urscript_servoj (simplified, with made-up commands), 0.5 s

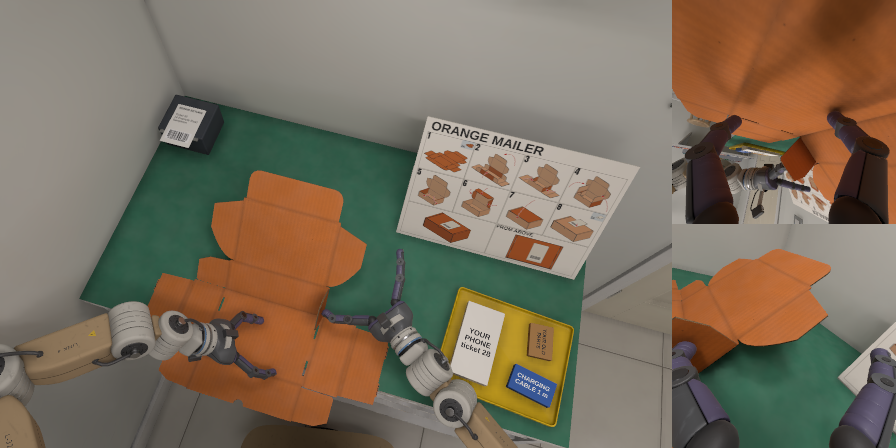R joints 25 27 -50 95 2 -11 107, 532 -65 891, 77 62 -13, 63 -72 31, 126, tips 0 -100 127, 0 102 129. L joints 78 46 -99 108 -39 -1 -9, 386 124 827, 13 -61 -78, 91 38 -15, 102, tips 0 60 146, 0 -59 146. Torso joints 466. Base. Camera 205 -45 1896, 41 4 -91, 10 -100 0
right: servoj([0.4422, 0.4735, -0.8781, 1.6654, 0.0304, -0.1890, 1.8738])
right: rq_move(0)
right: set_thumb([0.000, -0.100, 0.127])
right: set_index([0.000, 0.102, 0.129])
left: servoj([1.3616, 0.8069, -1.7215, 1.8908, -0.6741, -0.0203, -0.1518])
left: rq_move(49)
left: set_thumb([0.000, 0.060, 0.146])
left: set_index([0.000, -0.059, 0.146])
set_torso([0.466])
set_base([0.000, 0.000, 0.0000])

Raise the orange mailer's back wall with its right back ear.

right: servoj([0.2929, 0.6246, -0.8473, 1.9078, 0.0779, -0.2352, 1.8651])
right: set_thumb([0.000, -0.108, 0.119])
left: servoj([1.3510, 0.7938, -1.7263, 1.8541, -0.6771, 0.0189, -0.1541])
left: rq_move(47)
set_base([0.000, 0.000, -0.0002])
